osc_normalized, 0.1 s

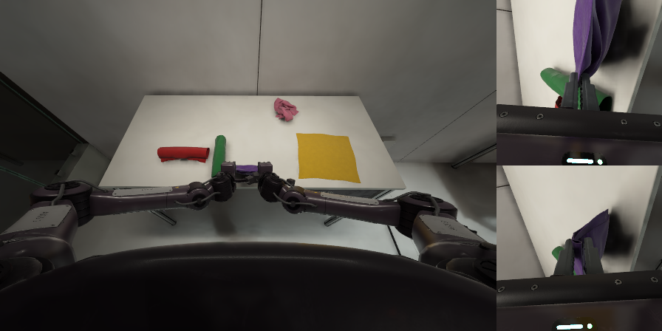R 499 -51 1001, 74 12 -67, -67 0 -74, 13. L 501 63 1000, 74 -11 -67, -67 -1 -74, 3. Base. Head 0 58. Camera 124 0 1641, 53 0 -85, 0 -100 0

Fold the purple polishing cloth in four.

[0.032, 0.002, 0.050, 0.001, 0.053, 0.005, 0.99, 0.032, 0.002, 0.051, 0.001, 0.053, -0.007, 1.00, 0.000, 0.000, 0.000, 0.000, 0.000]
